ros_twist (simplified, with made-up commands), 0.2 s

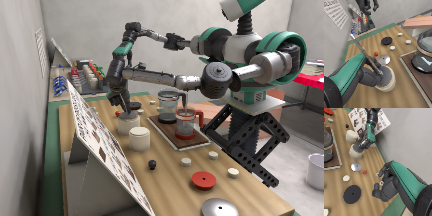R 511 -278 225, 0 0 -100, 77 64 0, 11, tips 18 28 107, 17 66 108, 7 43 74, -10 40 66, -21 39 59. L 571 -37 118, -30 -3 -95, -8 100 -1, 8, tips 16 -35 124, 24 -58 125, 7 -58 125, -10 -43 56, -22 -42 51. Base. Camera 799 831 466, -38 -85 -36, -92 40 1

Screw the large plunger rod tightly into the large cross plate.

right_twist: {linear: {x: 0.000, y: 0.000, z: 0.000}, angular: {x: 0.00, y: 0.00, z: 0.00}}
right_gripper: {position: 0.012}
right_thumb: {thumb_x: 0.000, thumb_y: 0.000, thumb_z: 0.000}
right_index: {index_x: 0.000, index_y: 0.000, index_z: 0.000}
right_middle: {middle_x: 0.000, middle_y: 0.000, middle_z: 0.000}
right_ring: {ring_x: 0.000, ring_y: 0.000, ring_z: 0.000}
right_little: {little_x: 0.000, little_y: 0.000, little_z: 0.000}
left_twist: {linear: {x: -0.002, y: -0.002, z: 0.025}, angular: {x: 0.03, y: 0.01, z: 0.58}}
left_gripper: {position: 0.000}
left_thumb: {thumb_x: 0.000, thumb_y: 0.000, thumb_z: 0.000}
left_index: {index_x: 0.000, index_y: 0.000, index_z: 0.000}
left_middle: {middle_x: 0.000, middle_y: 0.000, middle_z: 0.000}
left_ring: {ring_x: 0.000, ring_y: 0.000, ring_z: 0.000}
left_little: {little_x: 0.000, little_y: 0.000, little_z: 0.000}
cmd_vel: {linear: {x: 0.000, y: 0.000}, angular: {z: 0.00}}
